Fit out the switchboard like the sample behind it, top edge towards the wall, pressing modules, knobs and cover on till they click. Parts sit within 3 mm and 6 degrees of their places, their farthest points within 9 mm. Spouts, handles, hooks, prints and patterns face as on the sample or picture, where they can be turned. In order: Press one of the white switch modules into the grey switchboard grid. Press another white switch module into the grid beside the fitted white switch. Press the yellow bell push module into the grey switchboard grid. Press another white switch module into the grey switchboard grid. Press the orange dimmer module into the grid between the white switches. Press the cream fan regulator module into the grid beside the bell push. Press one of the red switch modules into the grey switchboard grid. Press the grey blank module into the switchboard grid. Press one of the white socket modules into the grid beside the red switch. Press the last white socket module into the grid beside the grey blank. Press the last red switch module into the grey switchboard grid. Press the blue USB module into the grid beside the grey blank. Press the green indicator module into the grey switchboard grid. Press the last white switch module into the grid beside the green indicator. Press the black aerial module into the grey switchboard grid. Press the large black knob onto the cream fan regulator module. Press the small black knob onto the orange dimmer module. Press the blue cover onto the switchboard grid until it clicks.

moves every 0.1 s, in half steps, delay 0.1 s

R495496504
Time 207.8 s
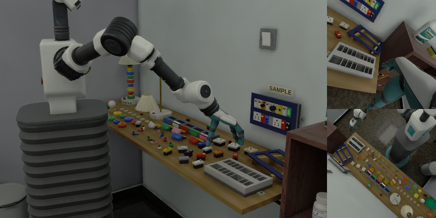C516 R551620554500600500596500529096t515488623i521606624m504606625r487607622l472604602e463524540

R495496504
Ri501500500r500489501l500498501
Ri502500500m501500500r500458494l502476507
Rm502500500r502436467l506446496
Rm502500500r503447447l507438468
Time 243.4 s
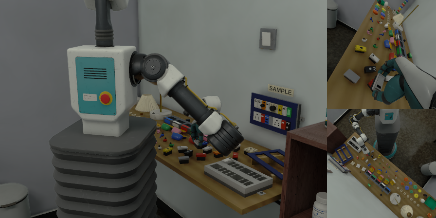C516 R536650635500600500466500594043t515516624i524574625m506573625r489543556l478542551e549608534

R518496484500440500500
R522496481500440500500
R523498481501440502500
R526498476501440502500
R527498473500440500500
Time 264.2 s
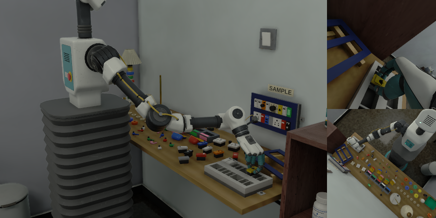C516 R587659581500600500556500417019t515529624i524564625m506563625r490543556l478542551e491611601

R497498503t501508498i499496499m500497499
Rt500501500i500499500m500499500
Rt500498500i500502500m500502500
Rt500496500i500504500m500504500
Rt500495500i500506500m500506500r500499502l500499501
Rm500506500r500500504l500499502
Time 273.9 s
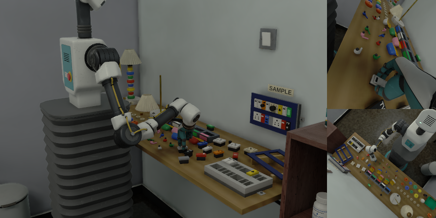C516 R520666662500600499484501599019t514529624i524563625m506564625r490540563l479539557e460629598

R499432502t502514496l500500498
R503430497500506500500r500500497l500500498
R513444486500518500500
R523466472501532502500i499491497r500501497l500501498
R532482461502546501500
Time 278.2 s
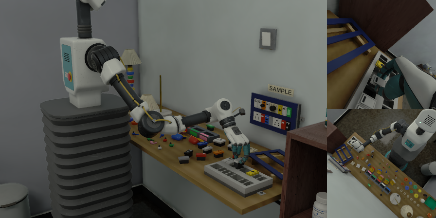C516 R577655596500600500554500416019t515529624i524563626m506564625r490542556l478542551e484618601

R501504502500508500500
R501508502500510500500
R500508500
R498508501
R498508501
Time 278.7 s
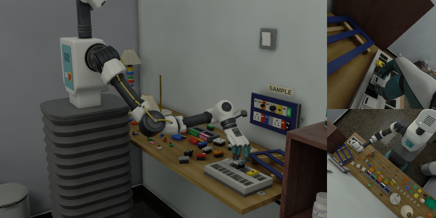C516 R577657596500600500550500413019t515529624i524563626m506564625r490542556l478542551e485618603

R498508501
R498508501
R496508501
R496506501
R498496501
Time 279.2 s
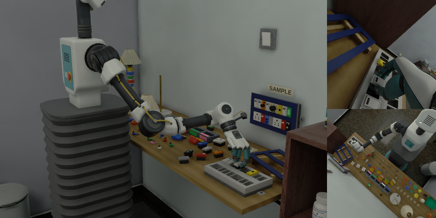C516 R577659596500600500550500413019t515529624i524563626m506564625r490542556l478542551e484618604

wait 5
Rt502513497r499501500
R497496503t501506499i500497499m500497499r500501500
Rt500499500i500501500m500501500r500499500
Rt500497500i500503500m500503500r500499500
Rt500495500i500504500m500504500
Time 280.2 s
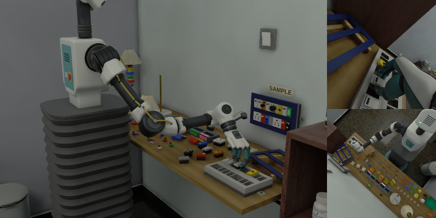C516 R577659596500600500550500413021t515528624i524563626m506564625r490543556l478542551e484618604

Rt500495500i500507500m500505500r500499502l500499501
Rt500498500r500499506l500499503
Ri499503500m500502500r500499505
Rl501498506
R498480501r500500502l501499503
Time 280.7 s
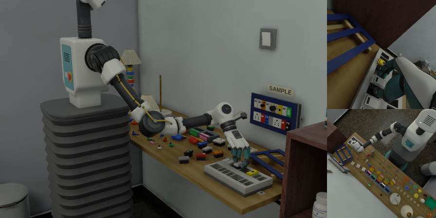C516 R577659596500600500550500413032t514524624i524571626m506570625r490541561l478541553e484618604

R498456501r500500502l500500503
R490454507502500501500i500499499r500500502l500500502
R476474518507500504500r500500502l501499502
R473494523510500505500r500500502l501499502
R478498517507500504500r500500502
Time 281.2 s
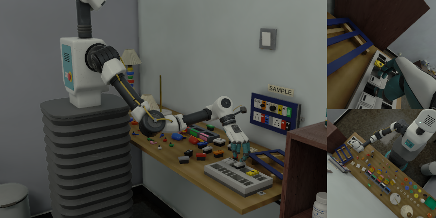C516 R575653598499600502550503413031t515524624i523570625m506570625r490541564l478539558e484617601

R488500510r500500502
R493504504
R497512503
R498520501
R498526501
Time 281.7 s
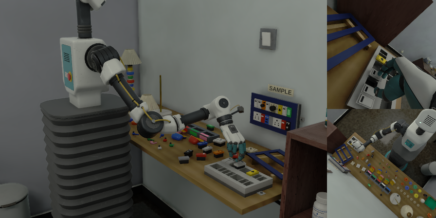C516 R572654600497600505550506413031t515524624i523569625m506570625r490540566l479539559e483618601

R496528501
R497532503
R497536503i501503502
R497534503503500503500
Ri501505502
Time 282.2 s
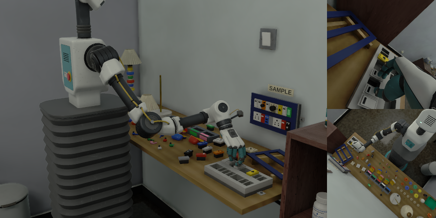C516 R573659600499600504550504413029t515524624i523567624m506569625r490540566l479539559e482619602

hold
Ri501507503m501502501
Ri502508503
R494524508t500492500i502519503m501511501
R496506507t500485500i502528501m500521500
R496488507i502532500m500522499
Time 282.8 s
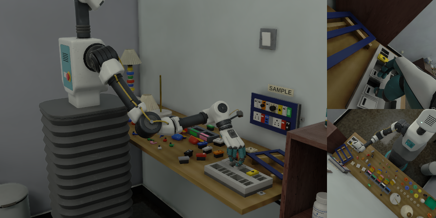C516 R573659599500600505549504413030t514523624i523566624m507571625r490540566l479539559e482619602

R501480502i502532499m499518499
R499474504501496502500i500513498m499502500
R494464516498486499500i499493500m500495500
R488464531499474498500i499487501m500492501
R485472546499460498500i499489501m500495500
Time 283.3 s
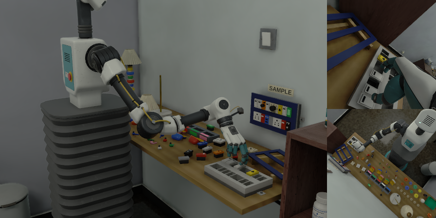C516 R573655601497600505553506415069t514509624i524597624m506590625r490540566l479539559e482619600

R485486556499448498500
R485494561501444496500i500498500
R485498561501442496500i500499500
R484498559501444498500
R485498561501444498500
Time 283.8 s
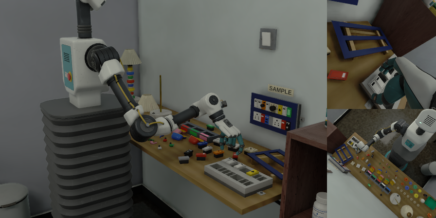C516 R569651614498600504584504445061t514509624i524585625m506585625r490540566l479539559e476621597

R485496563501444498500
R485498561499442496500
R487496560499442496500
R487498560499444498500
R485496561501444498500
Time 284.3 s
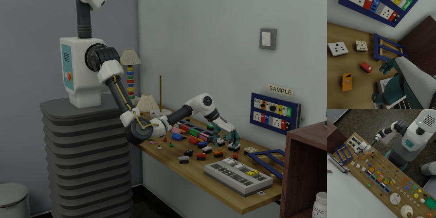C516 R566651629499600502600501492061t515509624i524585625m506585625r490540566l479539559e471623596

R484498559501444498500
R485504556499446498500
R488512551499454498500
R491528540500464500500
R491536528500474500500
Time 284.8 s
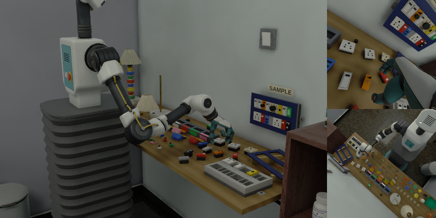C516 R563653644500600501592500538061t515509624i524585625m506585625r490540566l479539559e471625599

R496528514498486499500
R497514505
hold
R498498501
hold
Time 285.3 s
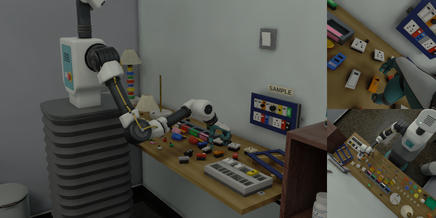C516 R562659647500600500587500549061t515509624i524585625m506585625r490540566l479539559e470627602

hold
R498512501
R498528501
R498532501500502500500
R498526501
R498518501
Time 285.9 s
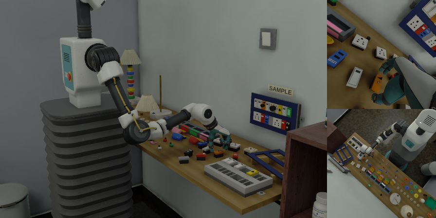C516 R562664647500600500587500549061t515509624i524585625m506585625r490540566l479539559e469628603

R498512501
hold
R499500502
hold
hold
hold
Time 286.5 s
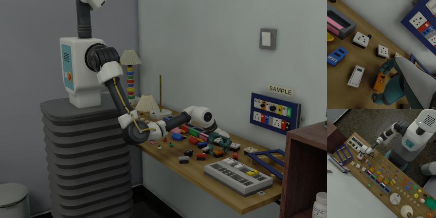C516 R562667647500600500587500548061t515509624i524585625m506585625r490540566l479539559e468628604

Rt500505500i500495500m500495500
hold
Ri500495500m500495500
Rt500504500i500495500m500495500
Rt500504500i500495500m500495500
Rt500504500i500495500m500495500
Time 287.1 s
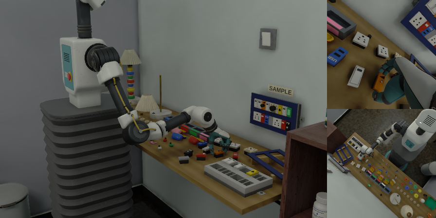C516 R562667647500600500587500548049t515514624i524578625m506578625r490540566l479539559e468628604

Rt500504500i500495500m500495500
Rt500502500i500499500m500499500
Rt501510499i500497500m500497499r500500498l500501499
Rt502518497i499494499m500494498r500500497l501500497
R498488501t502520496i499492498m500492497
R498470501t501520496i499489498m500489497r500500497l501500497
R498448501r500500497l500500497
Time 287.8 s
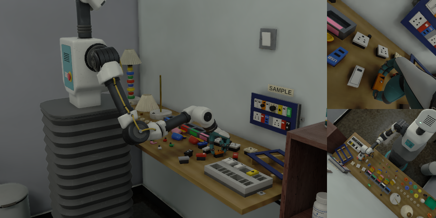C516 R562666647500600500587500548043t515517624i524576625m506576625r490540563l479539557e468628604

R498428501
R499426496500498500500r500500497l500500498
R500440487l500501498
R502462485r500501497l500501498
R499482490
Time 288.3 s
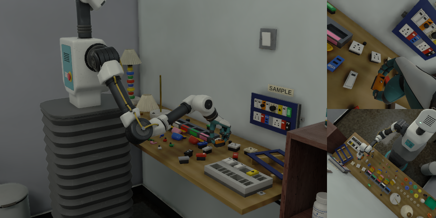C516 R562652646500600500587500549043t515517624i524575625m507575625r490540559l479539554e472624599

hold
Rr499501498l500501499
hold
hold
B499496500
Rr500501499l500501499 B496489501
